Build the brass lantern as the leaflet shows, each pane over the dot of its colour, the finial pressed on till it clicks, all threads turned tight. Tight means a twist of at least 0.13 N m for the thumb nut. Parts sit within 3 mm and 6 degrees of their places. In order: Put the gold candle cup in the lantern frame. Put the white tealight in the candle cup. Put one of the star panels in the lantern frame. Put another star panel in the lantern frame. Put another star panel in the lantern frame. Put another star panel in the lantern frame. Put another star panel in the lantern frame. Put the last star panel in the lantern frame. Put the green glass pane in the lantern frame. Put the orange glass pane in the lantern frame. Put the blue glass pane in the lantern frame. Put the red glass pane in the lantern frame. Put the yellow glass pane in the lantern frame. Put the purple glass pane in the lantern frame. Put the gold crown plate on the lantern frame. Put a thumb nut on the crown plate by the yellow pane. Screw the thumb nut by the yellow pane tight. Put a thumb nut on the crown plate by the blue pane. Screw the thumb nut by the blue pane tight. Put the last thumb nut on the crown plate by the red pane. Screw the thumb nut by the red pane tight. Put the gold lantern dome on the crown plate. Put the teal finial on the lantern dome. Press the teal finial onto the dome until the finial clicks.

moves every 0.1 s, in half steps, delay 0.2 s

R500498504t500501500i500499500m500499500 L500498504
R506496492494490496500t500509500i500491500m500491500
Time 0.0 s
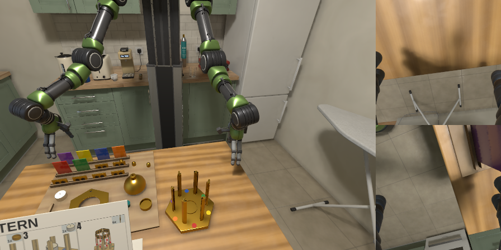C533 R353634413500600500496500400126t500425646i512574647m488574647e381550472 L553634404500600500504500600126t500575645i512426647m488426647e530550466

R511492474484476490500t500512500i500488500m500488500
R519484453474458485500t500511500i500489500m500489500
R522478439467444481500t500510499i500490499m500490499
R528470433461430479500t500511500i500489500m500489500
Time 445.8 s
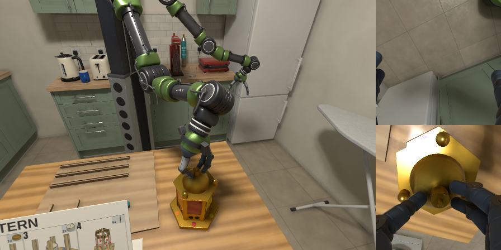C533 R508603346505600502579495561028t500477646i512522647m488522647e467557424 L599632575500600500405500531126t500575645i512426647m488426647e534548571

R388496505500520504500
R370532505500524504500
R364564506500524504500
R364580506500526504500
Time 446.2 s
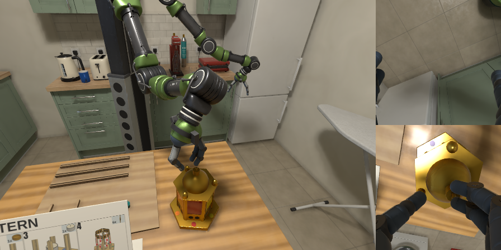C533 R496597346504600501583496555029t500477646i512523647m488522647e461561426 L599632576500600500405500531126t500575645i512426647m488426647e534548571

R368590505498526504500
R372594505498526504500
R374598505498526504500
R378602505500526502500
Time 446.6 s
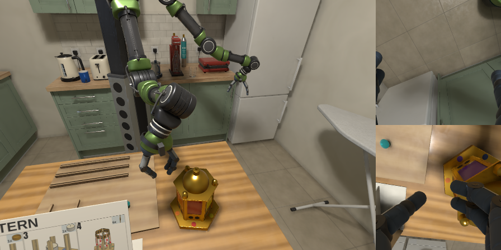C533 R478607347503600501589497545029t500477646i512523647m488522647e453564430 L599632575500600500405500531126t500575645i512426647m488426647e534548571

R382606507500526502500
R388608507500526502500
R408598506498520504500
R432582504498516502500
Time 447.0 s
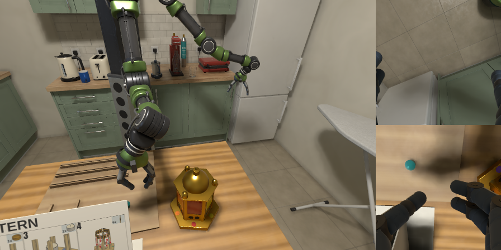C533 R456626347501600501595499530029t500477646i512523647m488522647e445567435 L599632576500600500405500531126t500575645i512426647m488426647e534548571

R462554503
hold
hold
hold
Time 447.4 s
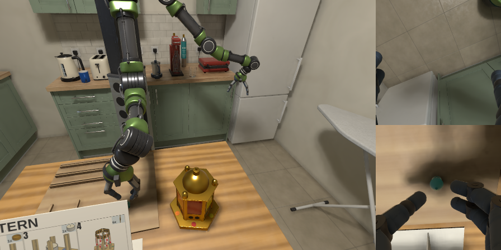C533 R446638348500600500598500522029t500477646i512523647m488522647e443568434 L599632575500600500405500531126t500575645i512426647m488426647e534548571

hold
R496522500
R496544498
R496560496
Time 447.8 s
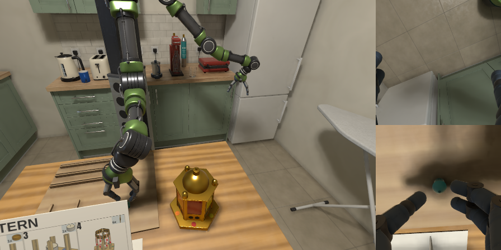C533 R445639348500600500598500521029t500477646i512523647m488522647e442567434 L599632575500600500405500531126t500575645i512426647m488426647e534548571

R498556498
R498540500
hold
hold
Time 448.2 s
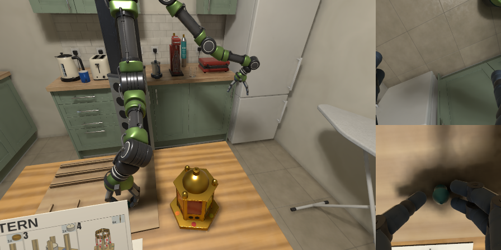C533 R445648347500600500598500521029t500477646i512523647m488522647e443566431 L599632575500600500405500531126t500575645i512426647m488426647e534548571

Rt500505500i500496500m500495500
R500500502500500500500i500495500
Rt500506500i500495500m500495500
R500502502t500506500i500495500m500495500
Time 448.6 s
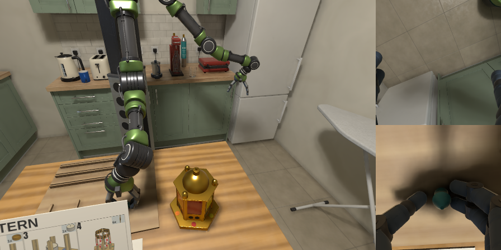C533 R445649347500600500598500521024t500478646i512520647m488519647e443566431 L599632576500600500405500531126t500575645i512426647m488426647e534548571

Rt500506500i500495500m500495500
Rt500507499i500495500m500495500
Rt500507499i500495500m500494500
Rt500503499i500499500m500499500
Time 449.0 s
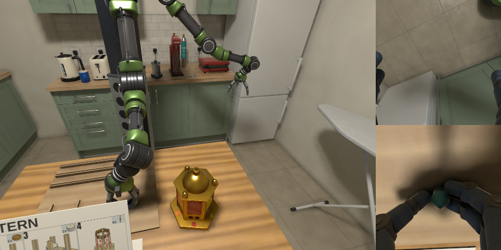C533 R445649347499600500598501521015t500482646i512514647m488514647e443566431 L599632576500600500405500531126t500575645i512426647m488426647e534548571

Rt500509497i500495498m500495498
Rt500515494i500491496m500490496
Rt500518491i500488494m500487494
Rt500516492
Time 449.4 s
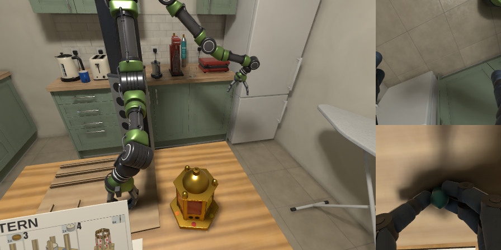C533 R445649347500600500598500521010t500485646i512512646m488512647e443566431 L599632576500600500405500531126t500575645i512426647m488426647e534548571

Rt500515493i500487494m500487494
Ri500487495
hold
hold
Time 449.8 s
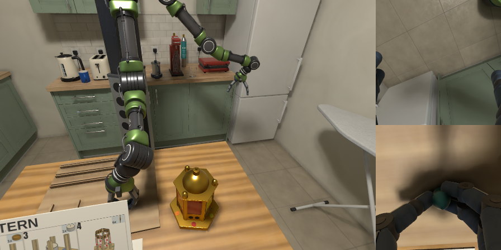C533 R445649347500600500598500521007t500488644i512512646m488511646e443566431 L599632576500600500405500531126t500575645i512426647m488426647e534548571

R506470500500498500500
R518438500500496500500
R544406499500490500500
R570390500500484500500
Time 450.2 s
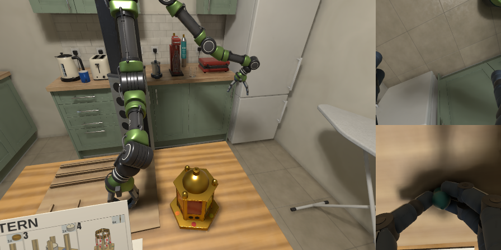C533 R446646347500600500598500522007t500488644i512512646m488511646e443566432 L599632575500600500405500531126t500575645i512426647m488426647e534548571

R594384502500478500500
R606384501500476500500
R612388499500476500500
R614390499500476500500
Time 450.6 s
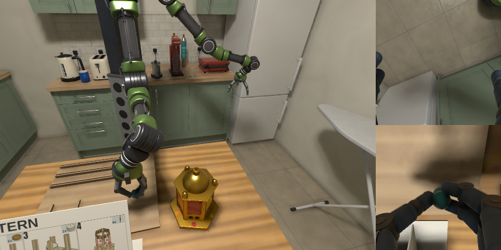C533 R456631347500600500595500530007t500488644i512512646m488511646e445567434 L599632575500600500405500531126t500575645i512426647m488426647e534548571

R616394499502476500500
R618396499502476500500
R620398499502476500500
R622402499500476498500
